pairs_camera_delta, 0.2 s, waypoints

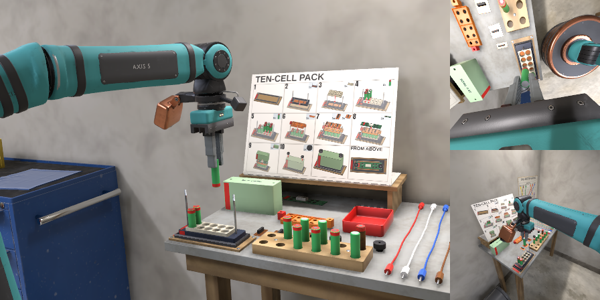R -22 26 1058, 7 98 18, -51 19 -84, 17. Base. Camera 412, -7 -98 -19

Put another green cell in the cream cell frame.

position x=-28 y=+45 z=+34 rotation rx=+0.5 ry=-0.1 rz=+0.2 grip=-7 | base forward=+0 left=+0 turn_left=+0.0
